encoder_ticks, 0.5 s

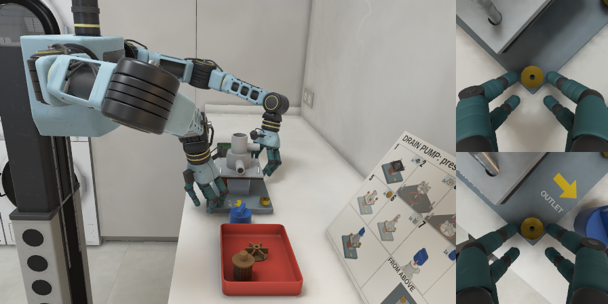R joints 95 49 -120 131 63 -57 134, 367 -112 35, 18 18 -97, 71 -71 0, 35, tips 19 -26 131, 19 26 131, -19 26 131, -19 -26 131. L joints 79 25 -93 65 99 -80 -7, 531 113 35, -19 -18 -97, -70 71 0, 34, tips 19 25 131, 19 -25 131, -19 -24 131, -19 24 131. Torso joints 803. Base. Camera 377 -920 463, 4 94 -34, 100 -3 4
3131,2608,681,3543,2768,1398,3577,35,19,-26,131,19,26,131,-19,26,131,-19,-26,131,2944,2330,989,2782,3175,1136,1964,34,19,25,131,19,-25,131,-19,-24,131,-19,24,131,803,0,0,2048

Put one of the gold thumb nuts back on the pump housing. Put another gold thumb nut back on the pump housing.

3126,2607,681,3542,2762,1397,3586,29,19,-20,131,19,21,131,-19,21,131,-19,-21,131,2940,2334,990,2785,3174,1141,1962,29,19,21,131,19,-21,131,-19,-21,131,-19,21,131,803,0,0,2048
